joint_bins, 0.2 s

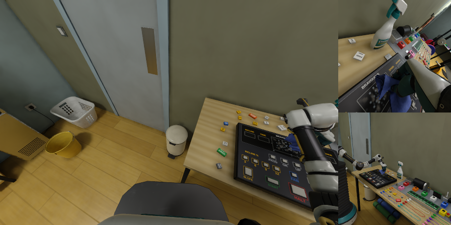R joints 16 52 83 13 -97 80, 393 -650 130, 0 1 -100, -4 -100 -1, 6, tips 7 29 124, 21 48 125, 1 52 126, -13 49 122, -27 49 109. Torso joints 399. Base. Camera 75 -3 650, 67 4 -75, 5 -100 -1

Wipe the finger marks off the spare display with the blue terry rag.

126 130 124 130 130 132 0 128 128 128 128 128 128 128 128 128 128 128 128 128 128 128 128 128 128 128
